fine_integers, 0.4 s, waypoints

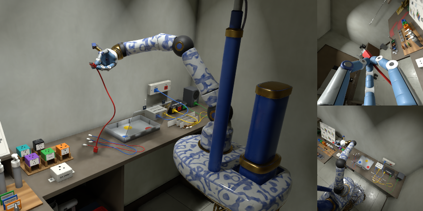R 423 405 1267, -53 84 -12, 12 -7 -99, 1, tips 0 -8 146, 10 3 146, -6 2 147. Base. Camera -638 966 1556, 71 -61 -36, -64 -77 5
42306,40487,126727,-16205,-5265,3780,51,0,-824,14577,968,307,14625,-606,197,14728,0,0,0

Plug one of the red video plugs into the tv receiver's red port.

45744,37237,133584,-16509,-3007,1927,51,0,-624,14477,369,207,14426,94,-4,14427,-4,-17,1
